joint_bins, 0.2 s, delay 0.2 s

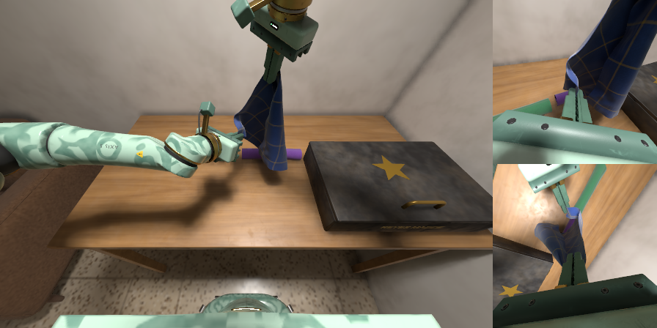R joints 139 16 -113 81 142 -88 130, 568 -55 370, 30 8 -95, 67 68 28, 2. L joints 96 37 -102 123 30 -64 -81, 545 24 206, 76 -49 -42, -55 -83 -4, 2. Torso joints 279. Base. Head 0 50. Camera 168 0 529, 64 0 -77, 0 -100 0

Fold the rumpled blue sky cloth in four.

123 134 134 133 125 126 107 0 140 132 122 130 141 135 121 3 128 128 128 128 128 128
